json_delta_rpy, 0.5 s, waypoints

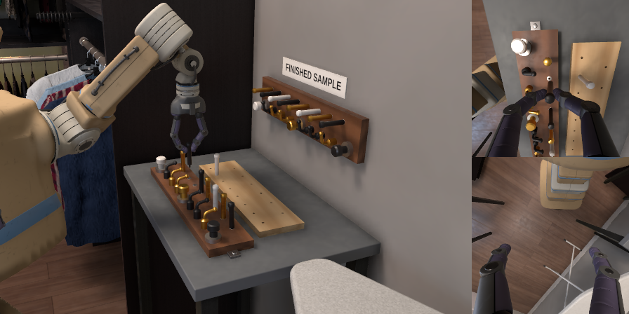R 324 -123 1105, 0 0 -100, 0 100 0, 126, tips 0 -74 146, 0 74 147. L 93 596 970, 0 0 -100, 50 87 0, 6, tips 0 11 145, 0 -11 146. Base. Camera 919 -323 1423, -55 75 -36, 81 59 1

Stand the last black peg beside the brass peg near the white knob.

{"right": {"position": {"x": -0.2, "y": 0.5, "z": 0.3}}, "left": {"position": {"x": 0.1, "y": -3.9, "z": -1.2}, "rotation": {"roll": -0.5, "pitch": 0.1, "yaw": 0.0}, "grip": 0.00, "thumb": {"thumb_x": 0.0, "thumb_y": -15.3, "thumb_z": -7.7}, "index": {"index_x": 0.0, "index_y": 23.5, "index_z": -12.6}}}
